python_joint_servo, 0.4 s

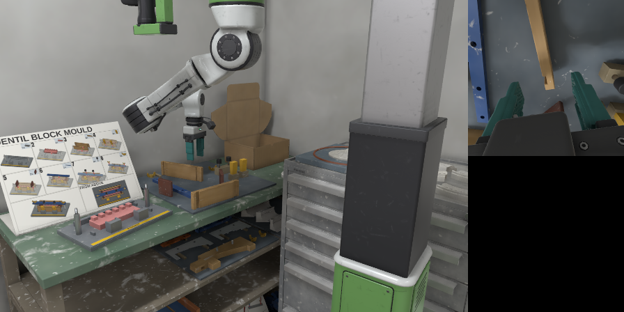R joints -20 57 84 92 -57 -96 -80, 729 -242 117, 0 1 -100, 20 -98 -1, 60. Torso joints 575. Base. Camera -297 795 515, 60 -75 -27, -78 -62 0
arm.servo_j([-0.357, 0.999, 1.474, 1.605, -0.998, -1.676, -1.388])
arm.gripper.move(0.060)
torso.move(0.575)
base.move(0.000, 0.000, 0.000)

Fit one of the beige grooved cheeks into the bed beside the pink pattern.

arm.servo_j([-0.348, 0.999, 1.464, 1.524, -0.991, -1.640, -1.322])
arm.gripper.move(0.040)
